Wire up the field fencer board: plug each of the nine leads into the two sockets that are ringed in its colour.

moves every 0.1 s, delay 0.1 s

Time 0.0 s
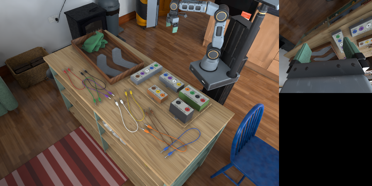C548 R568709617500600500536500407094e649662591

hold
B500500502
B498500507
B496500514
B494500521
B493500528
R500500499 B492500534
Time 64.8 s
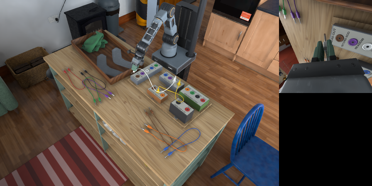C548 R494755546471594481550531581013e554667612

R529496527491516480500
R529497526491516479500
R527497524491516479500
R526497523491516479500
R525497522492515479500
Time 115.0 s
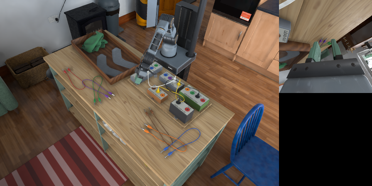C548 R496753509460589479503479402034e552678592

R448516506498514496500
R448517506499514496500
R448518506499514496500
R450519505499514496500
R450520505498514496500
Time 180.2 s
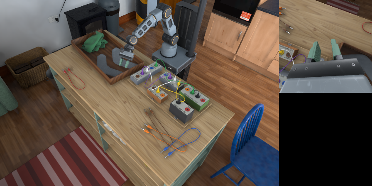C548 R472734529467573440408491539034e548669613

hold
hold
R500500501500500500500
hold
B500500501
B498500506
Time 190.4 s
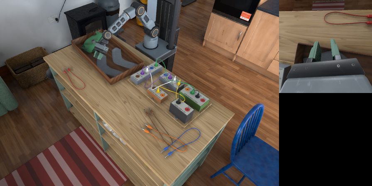C548 R416749568458567439418500557030e498685650

R472526464495503504500
R473527463495503504500
R473526463495503504500
R473526463495503503500
R473526464495503503500
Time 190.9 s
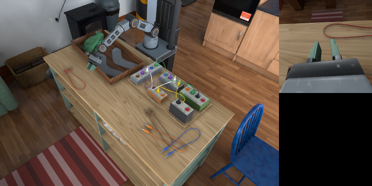C548 R402763549451560437421500561030e485705635

R479527471496502503500
R486527480497502503500
R491519488
R495512493
R497505497499500501500
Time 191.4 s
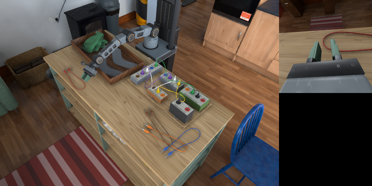C548 R392777536446554436423500564030e478732626

hold
hold
R500500500
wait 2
R499509497
R498517495
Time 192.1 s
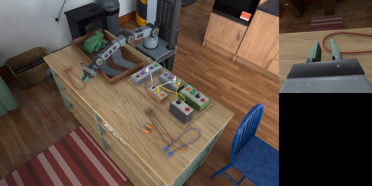C548 R391778535445553435423500564030e478735626

R497519495
R498514498
R499512500
R499509500
R500505500
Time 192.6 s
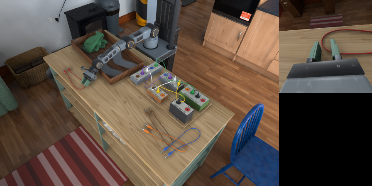C548 R390786533445553435423500564030e477747625

R500502500
hold
R500501500500500500470
hold
hold
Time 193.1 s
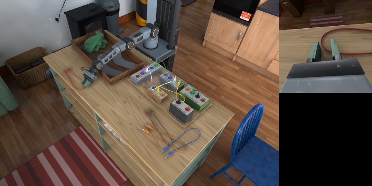C548 R390788533445553435423500564030e477748625

hold
hold
hold
hold
hold
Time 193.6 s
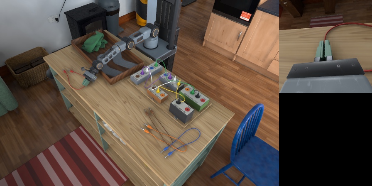C548 R390788533445553435423500564002e477748625

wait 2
R499498500
R499492500e500494501
R500483500e499483500
R501478500
R501483500e500482500
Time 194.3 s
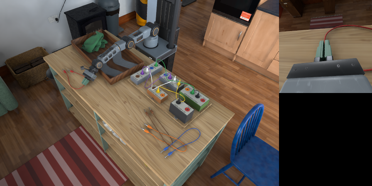C548 R390784533445553435423500564002e477745625

R500490500e499491500
Re499496500
Re499499499
Re499500499
hold
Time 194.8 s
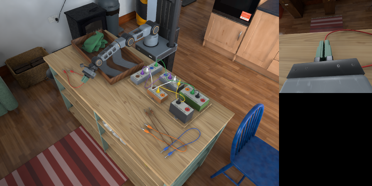C548 R390779533445553435423500564002e477739625

hold
R508492498502499498500
R520480496505498495500
R531471496506496494500
R535471498505495494500
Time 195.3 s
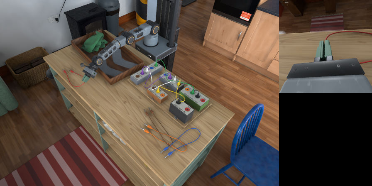C548 R394775533448557436422500563002e479732624

R537474499504495496500
R540476498504494497500
R542481496504493497500
R543485495503492497500
R544489493503491497500
